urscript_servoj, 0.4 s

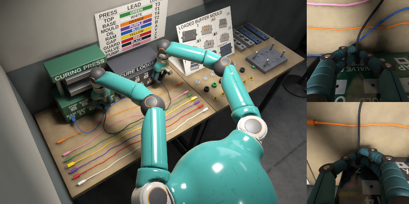R joints 119 55 -83 65 99 -86 -61, 659 -210 48, 4 2 -100, -11 99 1, 5, tips 0 -11 145, 12 11 146, -12 11 146. L joints 142 -9 126 66 76 80 61, 654 144 48, 6 0 -100, 10 100 1, 5, tips 0 11 145, 12 -11 147, -12 -12 147. Torso joints 343. Base. Camera -78 385 1025, 50 -38 -78, -56 -83 5
servoj([2.0845, 0.9681, -1.4408, 1.1275, 1.7252, -1.5047, -1.0625]) # right
rq_move(245) # right
set_thumb([0.000, -0.011, 0.145]) # right
set_index([0.012, 0.011, 0.146]) # right
set_middle([-0.012, 0.011, 0.146]) # right
servoj([2.4774, -0.1518, 2.1910, 1.1452, 1.3225, 1.4000, 1.0566]) # left
rq_move(245) # left
set_thumb([0.000, 0.011, 0.145]) # left
set_index([0.012, -0.011, 0.147]) # left
set_middle([-0.012, -0.012, 0.147]) # left
set_torso([0.343])
set_base([0.000, 0.000, 0.0000])

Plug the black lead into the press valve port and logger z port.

servoj([2.0835, 0.9684, -1.4411, 1.1300, 1.7262, -1.5050, -1.0616]) # right
rq_move(220) # right
set_thumb([0.000, -0.018, 0.146]) # right
set_index([0.012, 0.017, 0.147]) # right
set_middle([-0.012, 0.017, 0.146]) # right
servoj([2.4773, -0.1529, 2.1913, 1.1473, 1.3228, 1.3986, 1.0552]) # left
rq_move(219) # left
set_thumb([0.000, 0.018, 0.145]) # left
set_index([0.012, -0.018, 0.147]) # left
set_middle([-0.012, -0.016, 0.147]) # left
